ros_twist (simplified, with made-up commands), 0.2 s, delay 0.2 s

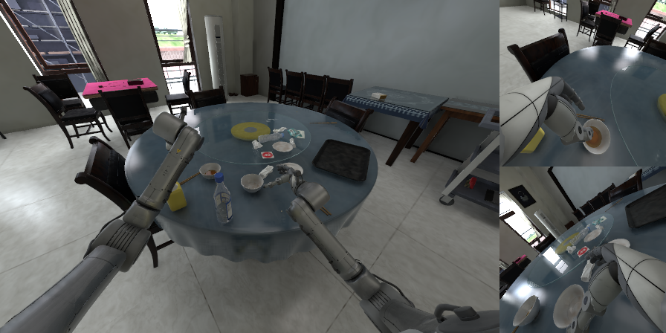R 678 -234 121, 61 70 -37, 74 -67 -7, 104, tips 7 -22 127, 25 125 127, 7 125 128, -11 126 123. L 819 102 223, 47 -51 -73, -50 -83 26, 25, tips 14 -21 134, 17 -78 135, 7 -47 80, -11 -43 71. Camera 141 -20 601, 78 -17 -60, -21 -98 0

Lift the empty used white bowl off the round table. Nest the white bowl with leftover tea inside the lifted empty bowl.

right_twist: {linear: {x: 0.008, y: 0.000, z: -0.048}, angular: {x: -0.03, y: 0.06, z: 0.02}}
right_gripper: {position: 0.104}
right_thumb: {thumb_x: 0.000, thumb_y: 0.000, thumb_z: 0.000}
right_index: {index_x: 0.000, index_y: 0.000, index_z: 0.000}
right_middle: {middle_x: 0.000, middle_y: 0.000, middle_z: 0.000}
right_ring: {ring_x: 0.000, ring_y: 0.000, ring_z: 0.000}
left_twist: {linear: {x: 0.012, y: -0.029, z: -0.032}, angular: {x: 0.04, y: 0.10, z: 0.01}}
left_gripper: {position: 0.023}
left_thumb: {thumb_x: 0.000, thumb_y: 0.000, thumb_z: 0.000}
left_index: {index_x: 0.000, index_y: 0.000, index_z: 0.000}
left_middle: {middle_x: 0.000, middle_y: 0.000, middle_z: 0.000}
left_ring: {ring_x: 0.000, ring_y: 0.000, ring_z: 0.000}
